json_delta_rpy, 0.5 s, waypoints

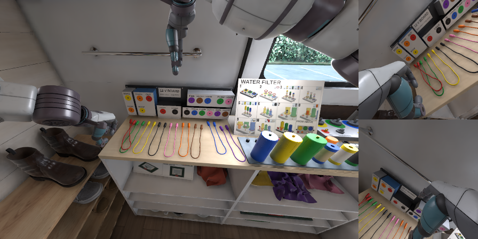R 759 12 355, 0 0 -100, 100 0 0, 119, tips 21 -14 152, 30 130 154, 6 130 155. L 643 310 84, 2 18 -98, -100 7 0, 14, tips 24 -34 133, 26 -82 135, 9 -54 93. Base. Head 0 35. Camera 263 0 454, 81 0 -58, 0 -100 0

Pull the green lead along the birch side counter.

{"right": {"position": {"x": 0.1, "y": -0.3, "z": -0.1}, "rotation": {"roll": 0.1, "pitch": 0.0, "yaw": 0.0}, "thumb": {"thumb_x": 0.0, "thumb_y": 0.1, "thumb_z": 0.0}, "index": {"index_x": 0.0, "index_y": -0.1, "index_z": 0.0}}, "left": {"position": {"x": 10.5, "y": -42.0, "z": -52.5}, "rotation": {"roll": 1.6, "pitch": -0.3, "yaw": -1.1}, "grip": 0.12, "thumb": {"thumb_x": 0.0, "thumb_y": 0.2, "thumb_z": 0.1}, "index": {"index_x": -0.1, "index_y": -0.1, "index_z": 0.1}, "middle": {"middle_x": 0.2, "middle_y": -0.1, "middle_z": 0.2}}}
